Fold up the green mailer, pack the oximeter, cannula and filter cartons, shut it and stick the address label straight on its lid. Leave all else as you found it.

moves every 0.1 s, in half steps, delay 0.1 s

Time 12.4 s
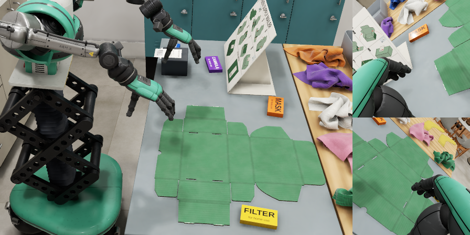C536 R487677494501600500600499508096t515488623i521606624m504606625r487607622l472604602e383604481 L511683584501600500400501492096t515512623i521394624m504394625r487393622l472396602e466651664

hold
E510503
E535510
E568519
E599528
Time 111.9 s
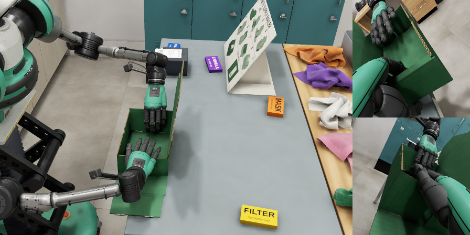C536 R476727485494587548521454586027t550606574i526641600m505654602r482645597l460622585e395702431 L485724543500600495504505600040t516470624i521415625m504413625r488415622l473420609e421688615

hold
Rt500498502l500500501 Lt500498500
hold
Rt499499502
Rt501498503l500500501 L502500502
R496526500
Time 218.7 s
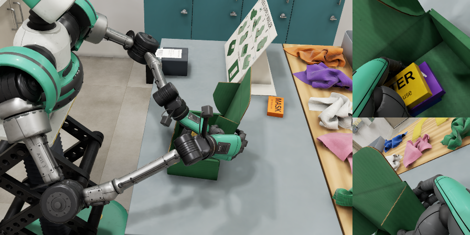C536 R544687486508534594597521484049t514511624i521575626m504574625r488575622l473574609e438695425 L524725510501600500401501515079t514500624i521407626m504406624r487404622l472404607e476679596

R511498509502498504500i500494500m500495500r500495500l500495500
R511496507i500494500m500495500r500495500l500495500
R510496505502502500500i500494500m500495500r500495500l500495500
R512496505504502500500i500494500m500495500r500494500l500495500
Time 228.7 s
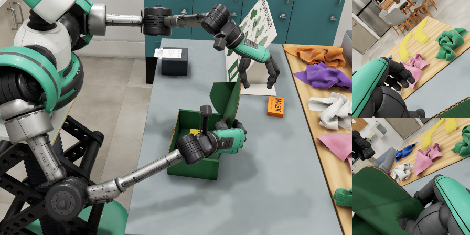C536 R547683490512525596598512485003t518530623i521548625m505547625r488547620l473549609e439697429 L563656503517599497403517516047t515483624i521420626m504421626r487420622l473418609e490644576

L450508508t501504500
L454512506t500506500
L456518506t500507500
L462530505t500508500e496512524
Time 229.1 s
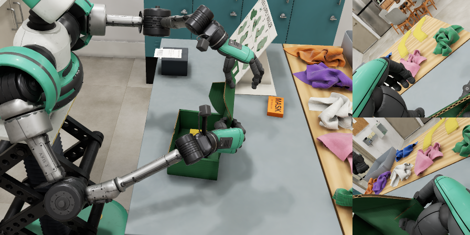C536 R546683491512525596598512485003t518529623i521547624m505547625r488547620l473549609e439698429 L552658505517598497403518516046t515482624i521421626m504421626r487420622l473418609e489648582

Ri498480489 L466538505500500504500e494518525
L476542504501500508500t500511501e495518514
L486544501503500512500t500513501
L494542500503502518500t500514501
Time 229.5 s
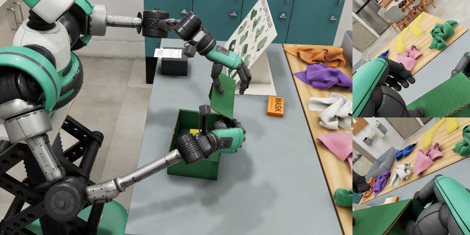C536 R546683491512525596598512485003t518529623i521547624m505547625r488547620l473549609e439697429 L545664506516599497403516516044t515480624i521421626m504421626r487420622l473418609e488651587

L500540500504502522500t500512500
R502522500 L506536500506500526500
L510534497506500526500t500504500
L508526497503500518500t500497500i500503499m500502499r500503500l500503500
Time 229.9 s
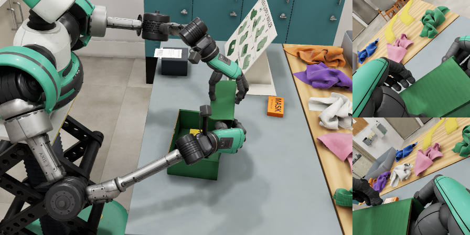C536 R547683490512525596598512485003t518529623i521548625m505547625r488547620l473549609e439697429 L544671506501600500401501517056t515492624i521420626m504421626r487420622l473418609e488653584

L504514500501500508500t501482499i500508499m500504499r500500499l499500500
Lt502469495i500514497m500507498l500499500
Lt502466493i500515497m500508498r500505500l500505500
Lt501477496i500514498m500508499
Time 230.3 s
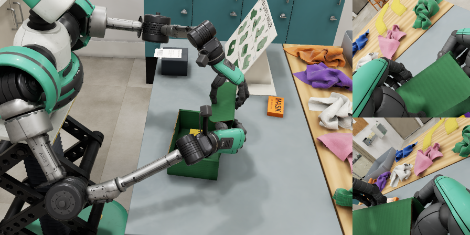C536 R547683490512525596598512485003t519530623i521548625m505547625r488547620l473549609e439697429 L544674506492600501402492517045t515484624i521424625m504423625r487421621l472419609e488653582

Lt501485497m500508499r500510500l500510500
R500522500 L506506500500500504500t503475492i499519496m500511498r500505499
L508512499503500510500t504465485i499525493m500514496r501507499l500503500
Rt500538481m500488493 L508516497503500514500t504464485r501506499l500503500
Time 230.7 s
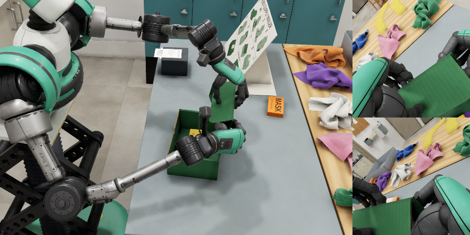C536 R547683491512524596598511485003t519529623i521548625m505547625r488547620l473549609e439698429 L544674506491600501402491517033t515475623i521427625m504427625r487427622l472427609e488653581

L508520497503500516500t504464484i499526492m500515496l500503500
R504522500 L508524499503500518500t504470488i499524493r500505499
L508528499503500518500t503477491i500520494m500511497l500502500
R504522500t498539481i498481489m501490494 L508532499503500518500t503483494i500516496m500508498l500502500
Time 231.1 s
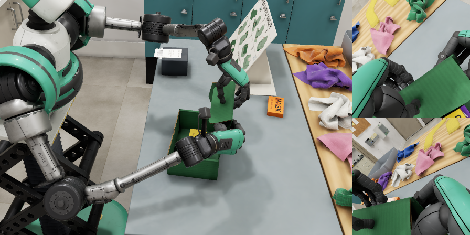C536 R546683491511523597598511486003t520529623i521547624m504547625r488546620l473549609e438698429 L545674506479598503404479516020t515467621i520432625m504431624r488431621l473430609e489650576

R504524500 L506536500503502518500t502488496i500512497m500506499
L504536500503502512500t502491498i500509498m500504500r500501500
R506524500 Lt501496499i500505499m500501500r500500501
Lt501501501i500501500m500499500r500499501
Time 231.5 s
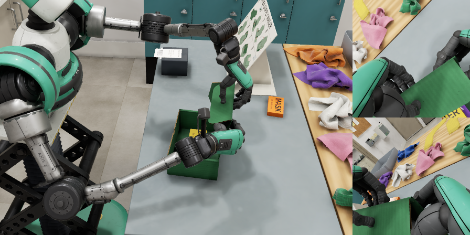C536 R546683491511523597598511486003t520529623i521547624m505547625r488546620l473549609e438698429 L546675506469595505406469516019t515469622i521435624m504434624r488434620l473432609e489648571

Lt501503502i500500501m500499501
hold
Rt496539481m501489493 L500524502500500504500t501502501i500499500m501498501r500498500l500498500
L500520502501500508500t501504501i500496500m501495500r500495500l500494500
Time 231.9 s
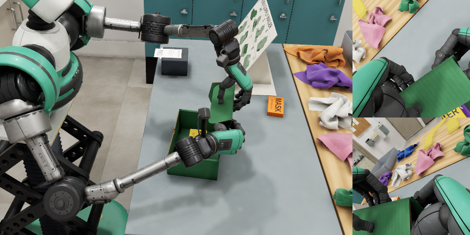C536 R546683491511523597598511486003t520529623i521547624m505547625r488546620l473549609e438698429 L545676505468595505407468516027t514475623i521432625m503432625r488433621l473432609e489648571

Rt501539480i498480488 L498518502503500510500t501507501i500493500m500493500r500492500l500490500
L498512502503500512500t501507501i500494500m500494500r500493500l500491500
L500506500503500510500t501505501i500495500m500495500r500495500
L500502500503500510500t500503501
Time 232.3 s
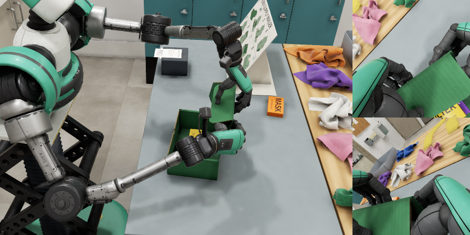C536 R547684490511524597598511486003t521530623i521548624m503547625r488547620l473549609e439698429 L544677506461592507409461516041t515481624i521425625m504425625r488425621l473423609e489648569

L498500500m500499500
Li500501500
Lt500499500i500499500m500499500l500501500
Lt501491499i500504500m500502500l500503500
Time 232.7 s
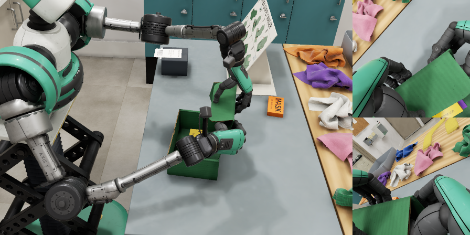C536 R547684490512524596598511485003t521530623i521548624m503547625r488547620l473549609e439698429 L544677506457590508411457515048t515485625i521421625m504421625r488422621l473421609e489647567

Rt499535485i498482490m502490494
R498522498494500506500t499515496i499492497m501496498r500499500 Li500505500m500503500
R494522496491500511500t500499500i500501500m500501500r500501500 Lt500493499m500504499
R492520495489498513500t500499500l500501500 Lr500502500
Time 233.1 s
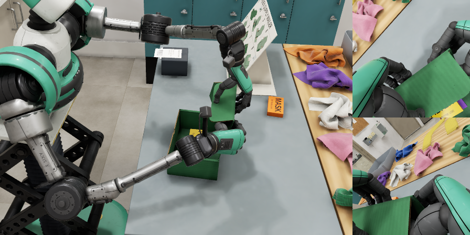C536 R547684490512525596598512485003t521530623i521549625m503548625r488547621l473549609e439697429 L544677506457590508411457515046t515482625i521421626m504421626r488422621l473424609e489647567

R491514493491498511500t498498499i500502499m500501499r500501499l500503500 Lt500493499i500505499r500501500l500502500
R489504491493500509500t498499499m500501499r500502499l500504500 Lt500492499m500502500
R487502491494500506500t498497500i500505500m500504499r500505500l500505500 Lr500501500
R487502489494500504500t496493501i500516500m499516499r500515501l498514500
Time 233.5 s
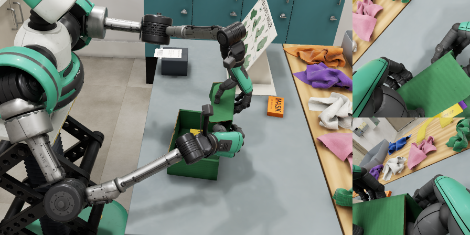C536 R545686489509532594597518485010t522526623i521551624m503551625r488550621l473551609e439696426 L544677506457590508411456515042t515481624i521424625m504424625r488424621l473425609e489647567

R489504487t494487501i500521500m500523499r500519500l500521500 Lt500494499i500501500
R489506485498502502500t493482501i500525500m502527499r500522499l499520501 Lt500496499
R487508483498504502500t493477499i500520501m502520500r500517500l499519501 Lt500498500i500501500
R486510481t495475498i500517501m501516501r500519501l500517500 Lm500501500
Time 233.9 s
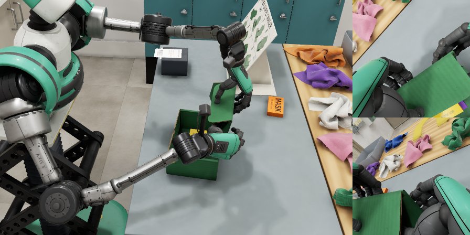C536 R542687486509534593597520484044t516513624i521572625m503573625r488570621l472571610e437695424 L544677506457590508411457515041t515480624i521424625m504424625r488424621l473426609e489647567

R486508479500502500500t500485499i500514501m500513501r500518501l501516498 L500502500t500498500i499500500m499500500
R486510473500502500500t502497501 Lm500499500
R485510465t503506502l501507497 Lt500498500
R487510459500502500500t502508501
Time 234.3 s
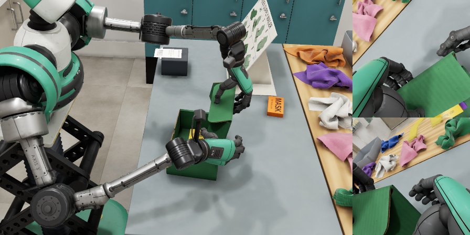C536 R540689481511535593596520481085t513492623i521592626m504592625r488592622l472591609e432695421 L544677506457590508411457515043t515482624i521424625m504424625r488424621l473426609e489647567

R488506453t501506500l500503499 Li501500500
R493510456500494498500
R493516464502486496500
R494526478505478492500
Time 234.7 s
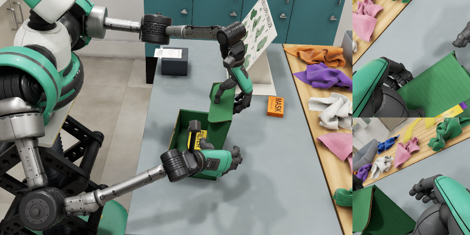C536 R537691472511535593596519482078t515500624i521593626m504593625r488593622l472596607e428695418 L544677506457590508411457515043t515482625i521424625m504423625r488424621l473426609e489647567

R495536492507472489500
R496538500507468487500
R496536502507468487500
R494538502507468487500
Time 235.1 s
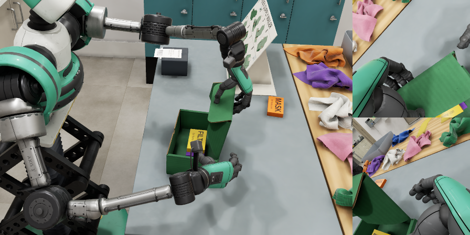C536 R535697470495531595599513501078t515500624i521593626m504593625r488593622l472595607e430696421 L544677506457590508411457515044t515482625i521424625m504423625r488424621l473426609e489647567

R494538504505468488500
R497540508505474490500
R499544514503480492500
R502548522502488496500
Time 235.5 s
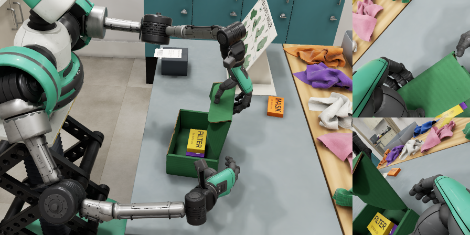C536 R533705471477527593597503523078t515500624i521593626m504593625r488593622l472595607e437697427 L544677506457590508411457515044t515482625i521424625m504423625r488424621l473426609e489647567

R502544524 Lt500501500m500501500r500499500l500496500
R498532524
R495516516
Lt500498499
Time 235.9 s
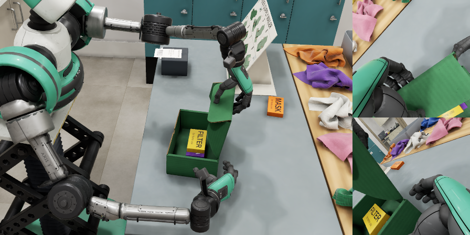C536 R533714475472527592596501529078t515500624i521593626m504593625r488593622l472595607e440698431 L544677506457590508411457515045t515484625i521424625m504424625r488424621l473423609e489647567

hold
hold
R500500502 L500500500t499496500
R496500506
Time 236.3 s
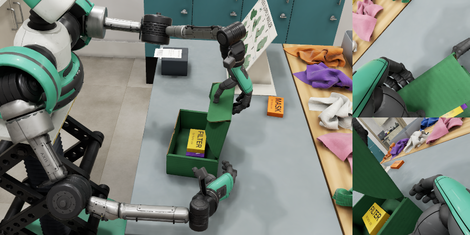C536 R533714476472527592596501528078t515500624i521593626m504593625r488593622l472595607e440699431 L544677506457590508411457515046t515485624i521424625m504424625r488424621l473422609e489647567

R493500513502500500500 Lt499496500
R491500515502500498500 Lt500496500
R491498513502500498500 Lt500495500
R495500508
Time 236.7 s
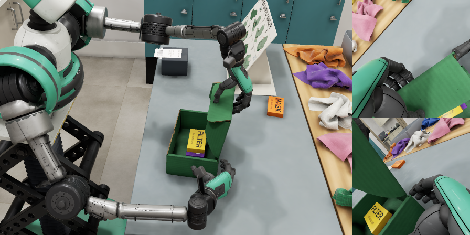C536 R531714478473526592596501528078t515500624i521593626m504593625r488593622l472595607e438700432 L544677506457590508411457515045t515484624i521424625m504424625r488424621l473422609e489647567

hold
hold
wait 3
R498498502
Lt500495500
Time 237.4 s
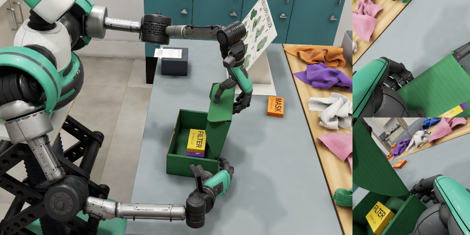C536 R531714479473526593596500528078t515500624i521593626m504593625r488593622l472595607e437700432 L544677506457590508411456515044t515483624i521424625m504424625r488424621l473422609e489647567

hold
hold
Ri500500499 L484502505497500486500e503510542
L465502509496500472500e500522580
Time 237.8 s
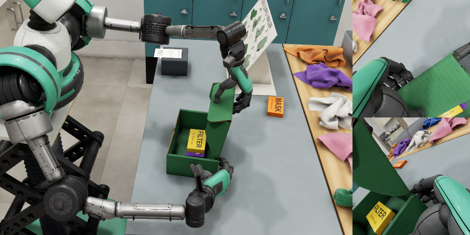C536 R531714479473526593596500528078t515500624i521593626m504593625r488593622l472595607e437700432 L544676506458590508411457515044t515483625i521424625m504424625r488424621l473422609e489647567

L453506512493500466500e495528591
L451510512493500466500
L453514510493500466500
L454518508493498466500
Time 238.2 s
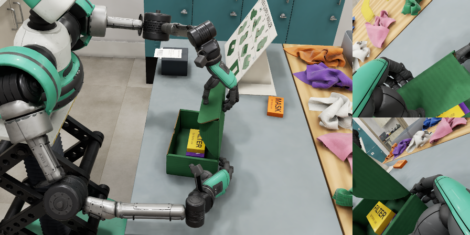C536 R530714479473526593596500528078t515500624i521593625m504593625r488593622l472595607e437700432 L535677507481598503403481517043t516482625i521423625m504424625r488424621l473422609e489651583

Ri500500501 L455522510493498466500
L457526509495500468500t500497499i499501500
L460530507495500468500
L462534507496500470500t499497499
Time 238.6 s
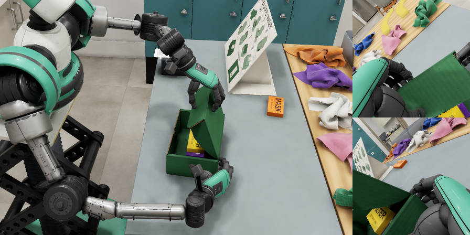C536 R530714479473526593596500528078t515500624i521593626m504593625r488593622l472595607e437700432 L527681509506600499402506517044t515482624i521423625m504423625r488424621l473422609e485657593

L466538507494500470500
L468542507494500470500
L470544506496500470500t500496500i500501501e478538524
L474544506495500468500
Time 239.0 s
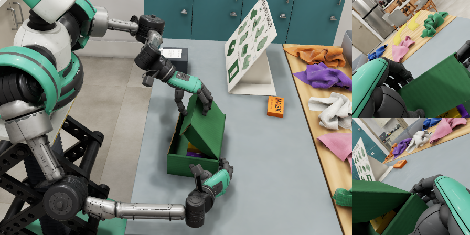C536 R530714479473526593596500528078t515500624i521594626m504593625r488593622l472595607e437700432 L520687510527596495405528516045t515483624i520423625m504423625r488424621l473422609e482662600

L478544504495500468500i501502500
L480542504494500470500t501494500
Ri500498499 L482540501494500472500m500502500
L486538501496500472500t501493500
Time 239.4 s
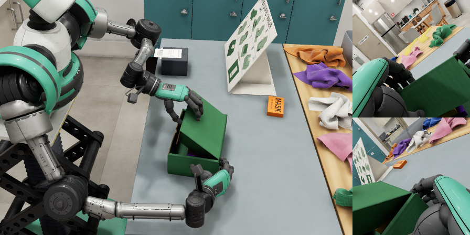C536 R531714479473526593596500528079t515500624i521595626m504593625r488593622l472595607e437700432 L516695511548587492414549515046t514484624i521424626m504423625r488424621l473422609e478669603

L488536501496500474500i500502500
Ri500497500 L490532501496500476500t502492500
Ri501497501 L494520500497500486500
hold
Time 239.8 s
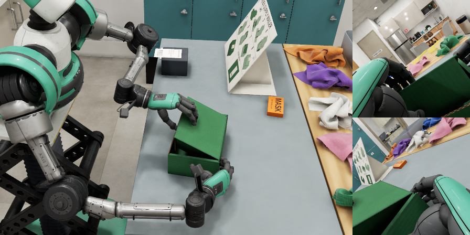C536 R531714479473526593596500528079t515500624i521594624m504594625r488593622l472595607e437700432 L514701511563577490424564513045t514484625i521423626m504423625r488423621l473422609e474675604

hold
Ri500496501 Lt503492499
Lt503494499i500501500m499500500r500497500l500497500
L500500500501500508500t503497499i500498500m500498500r500496500l500495500e506490500
L500496498503500518500m500497500r500496500
Ri500496501 L500494498504500524500t502499499i500498499
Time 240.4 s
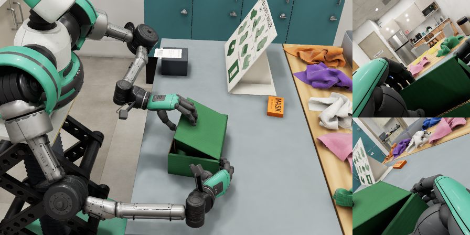C536 R531714479473526593596500528079t515500624i521594625m504594625r488593622l472595607e437700432 L514701511562578489423563513046t515483625i521422626m504422625r488421621l473419609e474675604

L498492500504502524500i500499499m500499500
L498494500504502524500t502498500
L498494500504500524500t502498500
L498496500504500524500t501498500
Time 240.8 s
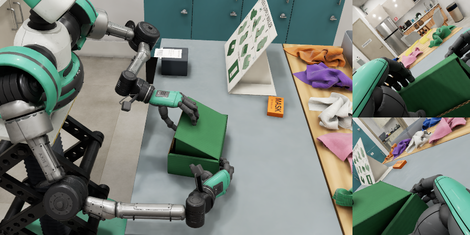C536 R531714479473526593596500528078t515500624i521594626m504593625r488593622l472595607e437700432 L513700511548587492414549515052t516486624i521419625m504418625r488419621l473417609e476672604

L496496500504500524500
Ri500497500 L494498500504500524500t499502500i500501501
L494500500504500524500t498503500m501502500e509490493
Ri500499500 L494502500504500524500m501503500
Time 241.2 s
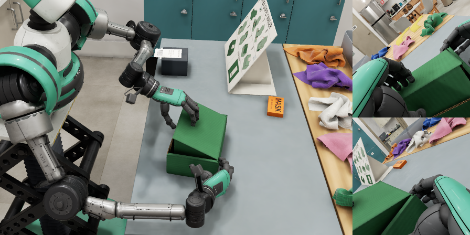C536 R531714479473526593596500528077t515500624i521591626m504593625r488593622l472595607e437700432 L512699511532594494407533516051t517484624i521419625m504418625r488419621l473417609e477671603

L496502500504500522500i500501500m501504500
Ri500501500 L496504500504500522500
Ri500503499 L494506500504500520500
L494508500503500518500m500504499
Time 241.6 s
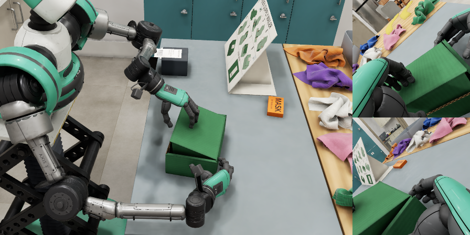C536 R531714480473526593596500528077t515500624i521590626m504593625r488593622l472595607e437701432 L510700511517599497403517516052t515487624i521420626m505418626r488419621l473417609e478670602

Ri500502500 L494510500503500518500
L496512500503500514500m499504499
L496516500501500510500
L496516500501500508500
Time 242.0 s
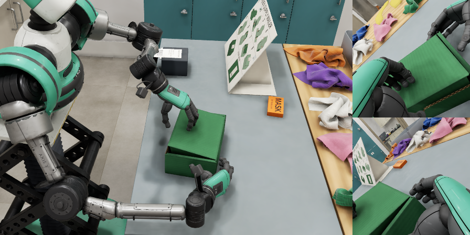C536 R531714479473526593596500528078t515500624i521593626m504593625r488593622l472595607e437701432 L509702512505600500402505517051t515487624i521420625m504420625r488419621l473417609e479670600

L498514502500500506500
L498508502500500504500m500501501
Lm500498501
L500502500
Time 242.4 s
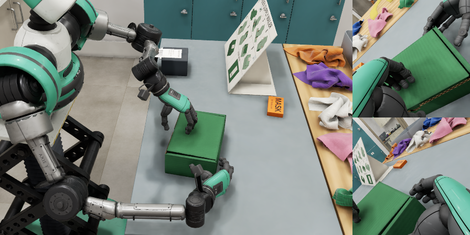C536 R531714479473526593596500528078t515500624i521593626m504593625r488593622l472595607e437701432 L508705512500600500401500517051t515487624i521419625m504422625r488419621l473417609e478671600

Lm500497500
hold
L500504500m500497500
L500506500m500497500
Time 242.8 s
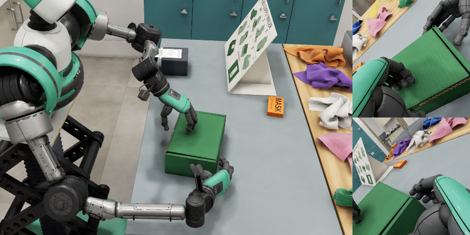C536 R531714479473526593596500528078t515500624i521593626m504593625r488593622l472595607e437701432 L508705512500600500401500517051t515487624i521420625m504420625r488419621l473417609e478672600

L500508500
L500506500i500499500m500500501
L500506500m500501500
L500506500
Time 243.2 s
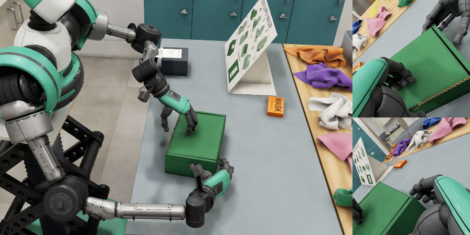C536 R531714479473526593596500528078t515500624i521593626m504593625r488593622l472595607e437701432 L508706512500600500401500517052t515487624i521420625m504418625r488419621l473417609e478672600

Lm500501500
L498504500m500501500
hold
Lm501502500
R502498498 L498500500t500497500i500503500m500503500r500503500l499503500
R507492487500502498500 L500488500t500492500i500508500m500508500r500508500l499508500
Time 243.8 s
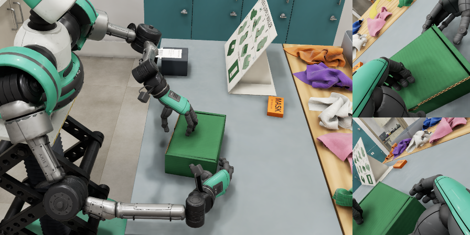C536 R531714479473526593596500528078t515500624i521593626m504593625r488593622l472595607e437701432 L508707512501600500401501517052t515487624i521420625m504419625r488419621l473417609e478672600

R512482475498502496500 L500470500t500499500i500501500m500501500r500505500l500505500
R508464471489506489500 L500450500t501488499i500506500m500503500r500505500l500505500
R502446474483510483500 L502440502500500498500t502473493i500513497m500507498r500504500l500504500
R494438476480512479500 L509444515498502494500t500497500i500505500m500505500r500504500l500504500
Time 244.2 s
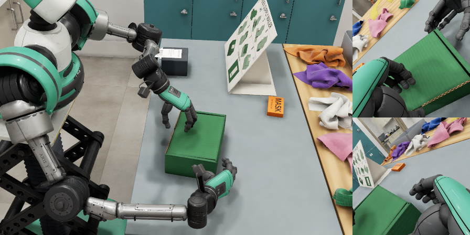C536 R533710475476530592596497526078t515500624i521593626m504593625r488593622l472595607e437699430 L508701512500600500401500517043t515482624i521423625m504423625r488425621l473423609e479670600

R492436479478514476500 L517454533495506490500t499503501i500502500m500504500r500503500
R492436481478514476500 L530472554491510485500t499501501i500502500e470480575
R494436480478514476500 L540490569488512479500t502480494i500512497m500505499e450484598
R494436480478512478500 L544500577488514477500t500499500i500501500m500501500e432486604
